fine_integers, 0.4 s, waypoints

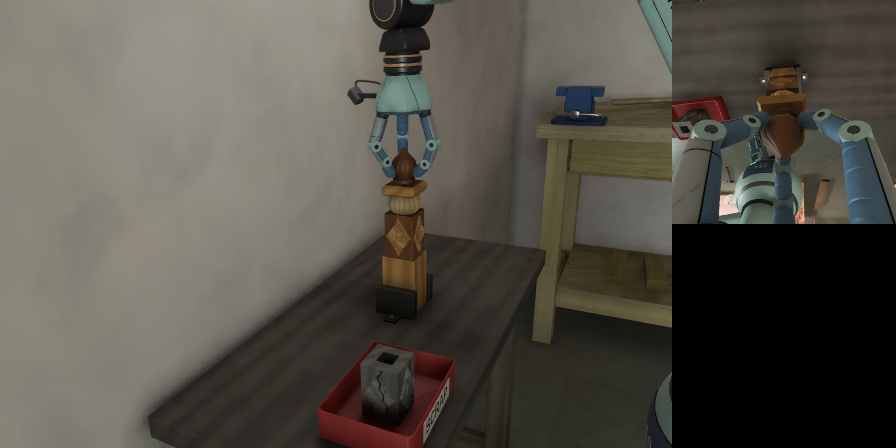R 397 -241 256, -1 0 -100, -74 -68 1, 34, tips 0 -25 146, 22 13 146, -22 12 146. Camera 233 638 469, 29 -90 -33, -95 -29 -5
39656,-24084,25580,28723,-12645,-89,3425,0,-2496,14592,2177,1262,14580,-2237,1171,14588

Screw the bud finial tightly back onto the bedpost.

39655,-24088,25589,28024,-14134,-91,1937,0,-1620,14278,979,646,14110,-991,540,14072
